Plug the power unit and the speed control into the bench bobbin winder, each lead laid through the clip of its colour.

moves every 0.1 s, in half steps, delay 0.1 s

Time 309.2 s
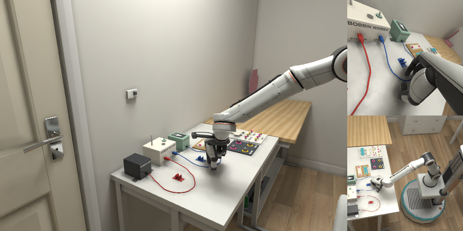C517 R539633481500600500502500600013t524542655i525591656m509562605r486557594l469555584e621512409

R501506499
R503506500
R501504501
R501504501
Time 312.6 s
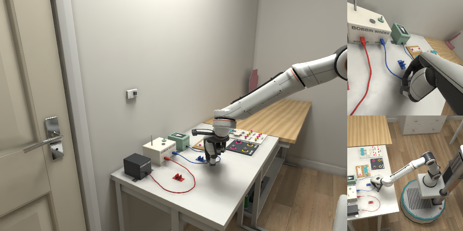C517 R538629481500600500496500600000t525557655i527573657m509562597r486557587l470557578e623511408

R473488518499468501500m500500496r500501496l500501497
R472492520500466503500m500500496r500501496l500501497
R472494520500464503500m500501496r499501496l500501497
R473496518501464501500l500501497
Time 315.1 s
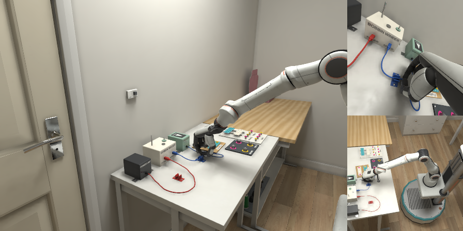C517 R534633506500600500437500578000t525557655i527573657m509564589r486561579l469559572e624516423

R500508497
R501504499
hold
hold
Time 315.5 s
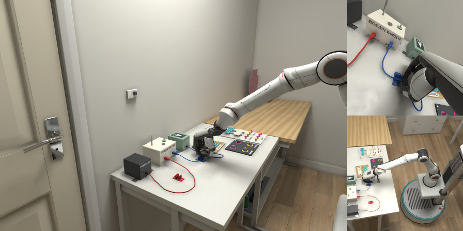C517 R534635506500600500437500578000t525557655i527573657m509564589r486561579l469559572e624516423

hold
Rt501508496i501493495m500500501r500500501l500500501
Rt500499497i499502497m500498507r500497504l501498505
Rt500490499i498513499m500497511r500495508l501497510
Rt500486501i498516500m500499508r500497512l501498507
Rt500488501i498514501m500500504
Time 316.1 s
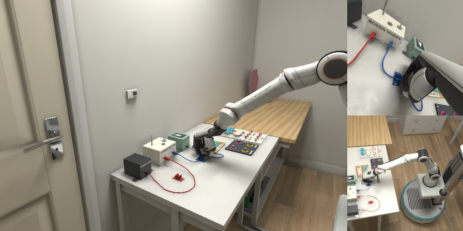C517 R534635506500600500437501578000t525555653i526577655m509562596r486558584l469557577e623516423

Rm499500503l500500502
Rm499500506r500500502l500500502
Rm500500503l500500502
Ri500499500m500500503l501500502
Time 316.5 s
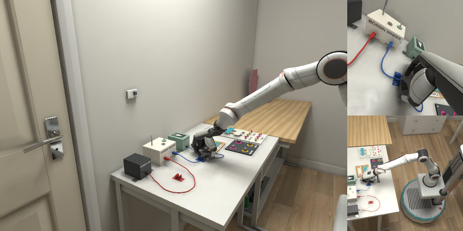C517 R534635506500600500437501578012t525543654i525591656m509561602r486557593l469556582e624516423

Ri500499500
R503490497l501499501
R504476496m500501501l500499501
R501462490
R496452476500502500500
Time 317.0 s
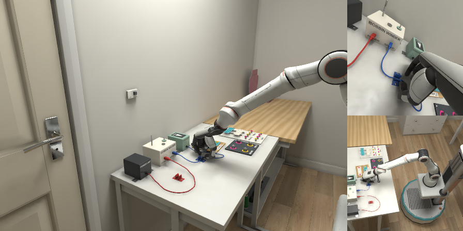C517 R534633505500600500437500578012t525542654i525591656m509561605r486557594l470556584e624515423

R487456453500506500500
R476468428500510500500
R467480408500512500500
R463486401499514499500
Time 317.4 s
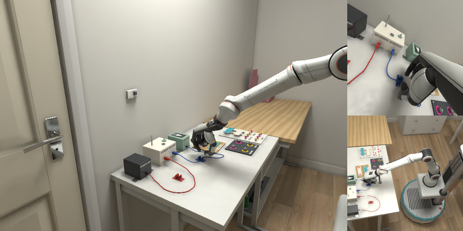C517 R531625496500600500441500580013t525542654i525591656m509562605r486557594l469555584e627511416

R463490401499514499500
R465494400499512499500
R463496398499512499500
R463496398497512500500
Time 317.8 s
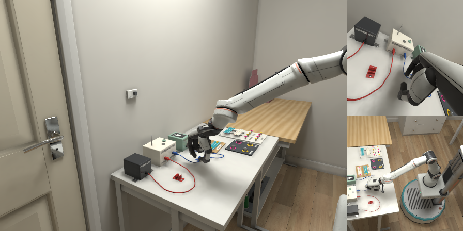C517 R523622474500600500449500586013t525542654i525591656m509562605r486557594l469555585e626509407

R465500400497512500500
R465500400497512500500
R466506404499512499500
R467510408499512499500
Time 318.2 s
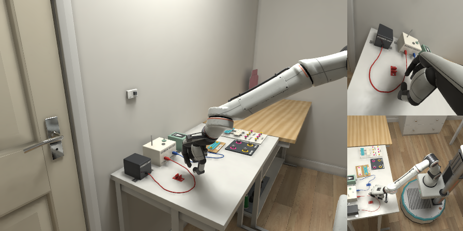C517 R513622449500600500460500591013t525542654i525591656m509562605r486557594l469555585e621511398

R473522425497510500500
R483532452497506500500
R493538476
R500530492
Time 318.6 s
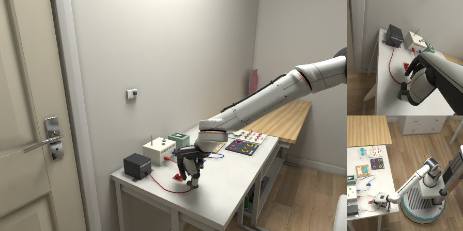C517 R508627436500600500466500594013t525542654i525591656m509562605r486557594l469555585e615513395

R501518499499500501500
hold
hold
hold
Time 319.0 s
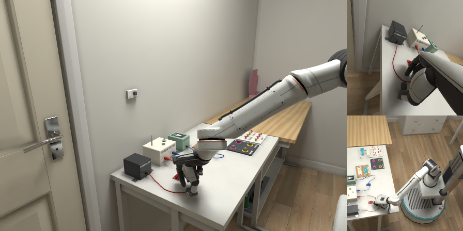C517 R508632435500600500466500594013t525542654i525591656m509562605r486557594l469555585e613515395

R504500501
R506502503
R507506504
R506506503
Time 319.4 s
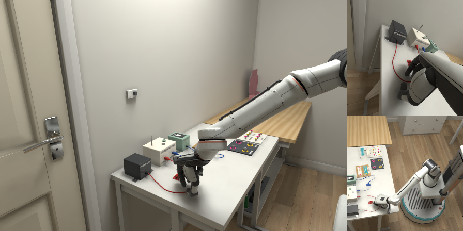C517 R508633435500600499466501594013t525542654i525591656m509562605r486557594l469555585e613515395

R501508501
R501508501
R503508500
R503504500
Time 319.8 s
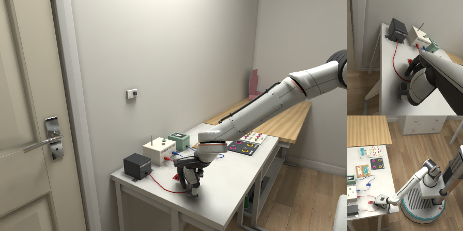C517 R509635435500600499466501594013t525542654i525591656m509562605r486557594l469555585e612515395

R501504499
R503504500
R503498500
hold
Ri500500501
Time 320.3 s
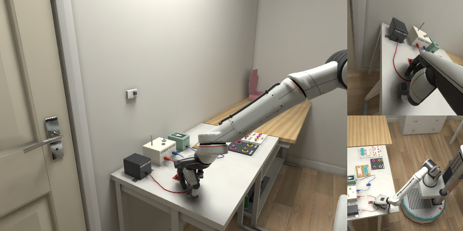C517 R509635435500600500466500594012t525542654i525591656m509562605r486557594l469555585e612515395

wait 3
Rt500501500i500498500
Rt500505500i501495500
hold
Ri500495500
Rt500502500i500495500
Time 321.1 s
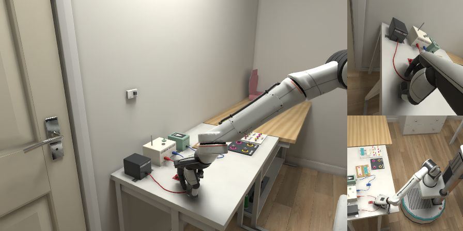C517 R509635435500600500466500594007t525546654i526587656m509562605r486557594l469555585e612515395

Rt500502500i500495500
Rt500502500i501495500
Rt500503500i501495500
Rt499504500i500495500
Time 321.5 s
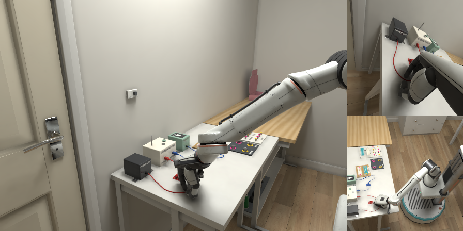C517 R509635435500600500466500594002t525549654i526581656m509562605r486557594l469555585e612515395

Rt500504500i500496500
Rt500504500i500496500
Rt500504500i500496500
Rt500504500i501496500
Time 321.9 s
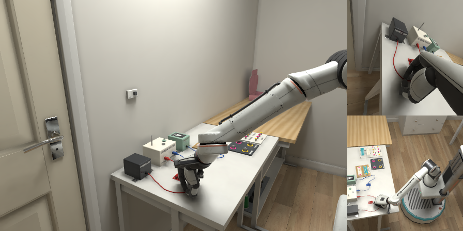C517 R509635435500600500466500594000t525554655i526576656m509562605r486557594l469555585e612515395

Rt500504500i501496500
Rt500504500i501496499
Rt500505500i500496499
Rt500501499i500499499
R501492501t500504498i500496498m500500499r500501499l501500499
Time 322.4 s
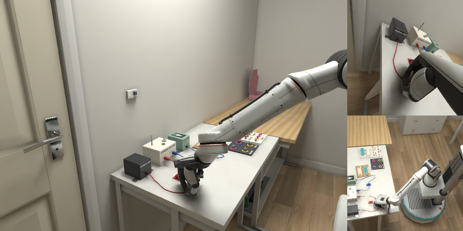C517 R509635435500600500466500594000t524557656i527574657m509562605r486557594l469555585e612515395

R501482501t501507496i501492496m500500496r500500496l501501496
R499468504500498500500t501510494i502490494m500500495
R492460508500494500500m500500495r500500496l501501496
R477466523500486500500m500500495r500500496l501501496
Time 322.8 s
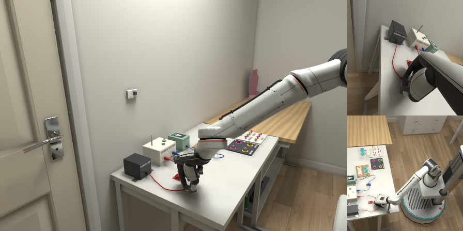C517 R507629436500600500464500593000t524556655i527574657m509562600r486557590l470556580e614514396

R463478537500478500500m500500496r500500496
R455488548500472500500m500500496r500501496l500501497
R459496552501470501500m500500496r500501496l500501497
R472498559501474501500m500500496r500501496l500501497
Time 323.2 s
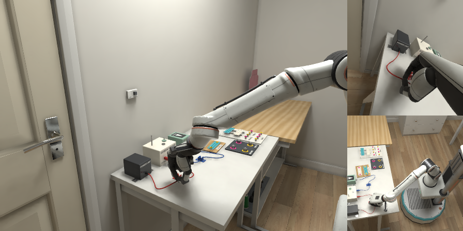C517 R498627446502600500446501584000t525556655i527574657m509562595r486558584l470558576e611517400

R490500564500480503500m500500496r499501496l500501497
R513500564500486503500m500501496l500501497
R530502558r499502498
R534502545500498503500m500502498
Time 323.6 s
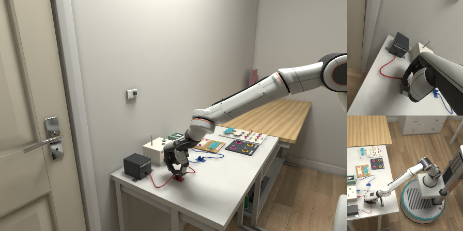C517 R499627458502600500437501578000t525556655i527574657m509563590r486558581l469559573e611518405

R533502535m500501499r500502499
R524500527501500501500r500502499
R518500518
R510500510
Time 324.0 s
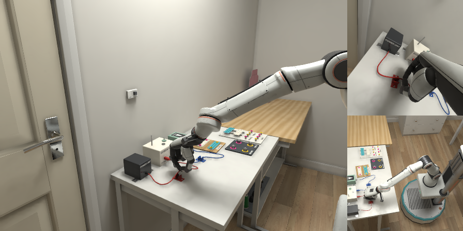C517 R505628465501600500437501578000t525556655i527574657m509564589r486561580l469559572e615516408

hold
R503498500
hold
hold
R501504499
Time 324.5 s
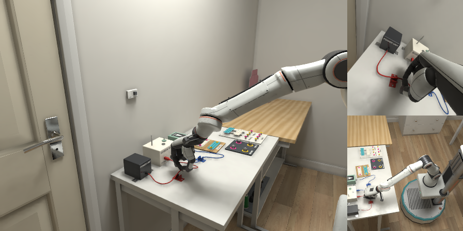C517 R505628466501600500437500578000t525556655i527574657m509564589r486561579l469559572e615516408

R504510499
R504514499
R503516500
R501518499
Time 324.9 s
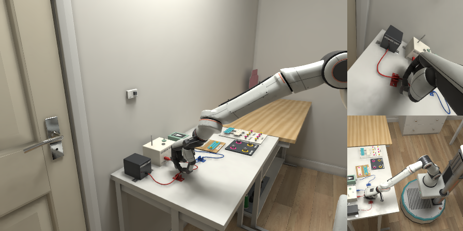C517 R505631466501600500437500578000t525556655i527574657m509564589r486561579l469559572e614516408

R501516499
R500512500
R501510501
hold
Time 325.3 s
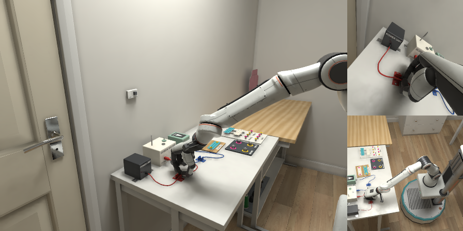C517 R505635465501600500437501578000t525556655i527574657m509564589r486561579l469559572e613517409

R503500500
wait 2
Rt501509495i501492495m500500501l500500501
Rt500501497i500501497m500498506r500498503l501499504
Rt500490499i498512499m500497510r500497509l501498505
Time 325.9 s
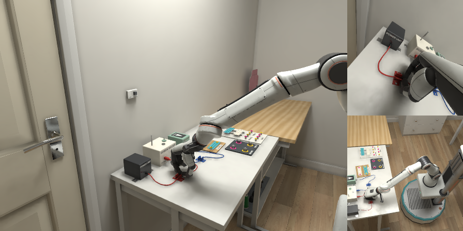C517 R505635465501600500437500578000t524556655i527574657m509564589r486561580l469559572e612518409

Rt500485500i498518500m500500509l501497509
Rm500500506l500498505
Rr500500503
Rm499500503r500500503l501500503
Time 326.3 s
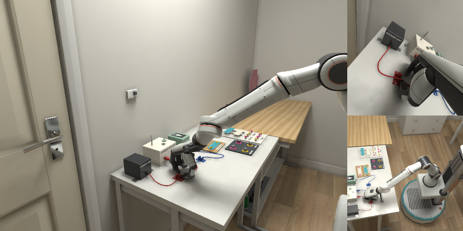C517 R505635465501600500437500578013t524542655i525591656m509562600r486558589l469556581e612518409

Rm499500505
Rm500500503r500500503
Rm500500503r500500503l500500502
R503494500r500499502
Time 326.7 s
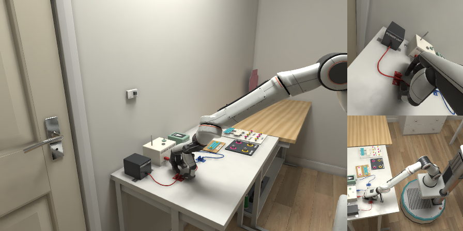C517 R505635465501600500437500578014t524541655i525592657m509562604r486558592l470556583e612518409

R504482499
R507466496
R510452496500500503500
R520444497503500506500
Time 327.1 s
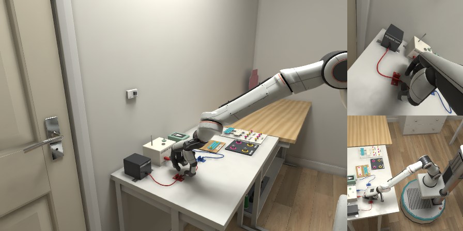C517 R506630465500600500437500578014t524541655i525592657m509562605r486557594l469556585e614516408

R542440497506500508500
R564436496508500514500
R578440496510500518500
R581446496511500520500
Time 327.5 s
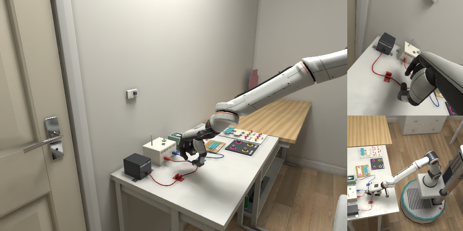C517 R516617464491599506438490577014t524541655i525592657m509562605r486557594l469556585e627508403

R579452494513500518500
R576456494511500517500
R568462494508500514500
R558470496507502513500
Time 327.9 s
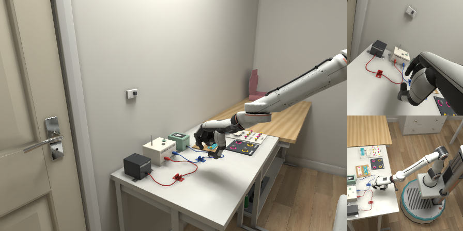C517 R531606464476596515440473576014t524541655i525592657m509562605r486557594l469556585e649502395

R548478497506502508500
R535482499504500507500
R523488500504500504500
R516494501501500501500
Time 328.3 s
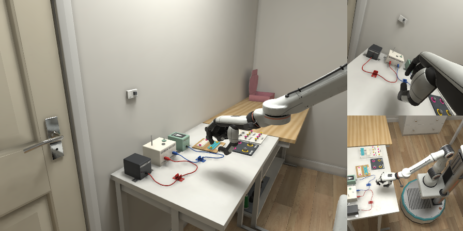C517 R541600463469593520443465574014t524541655i525592657m509562605r486557594l469556585e663501388

R507498501500500500500
hold
hold
hold
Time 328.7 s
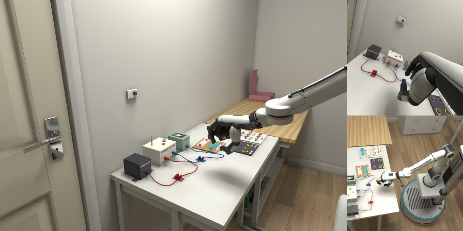C517 R541600463468593520443465574014t524541655i525592657m509562605r486557594l469556585e664501388

hold
hold
R500500500
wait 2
R501498501
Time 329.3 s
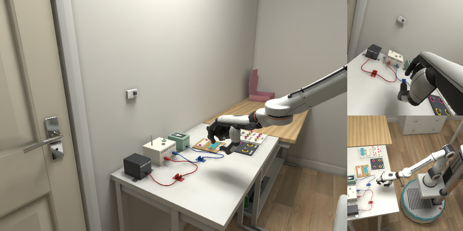C517 R541600463469593520443465574014t524541655i525592657m509562605r486557594l469556585e664501388

hold
hold
hold
hold
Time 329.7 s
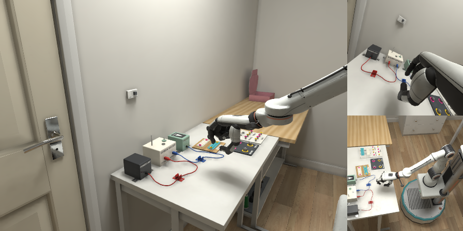C517 R541600463469593520443465574014t524541655i525592657m509562605r486557594l469556585e664501388

hold
hold
hold
hold
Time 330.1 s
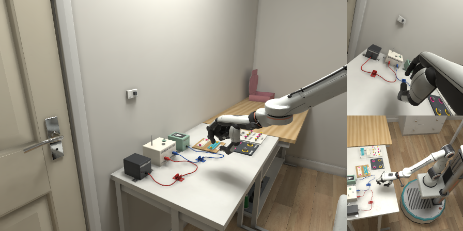C517 R541600463469593520443465574014t524541655i525592657m509562605r486557594l469556585e664501388

done
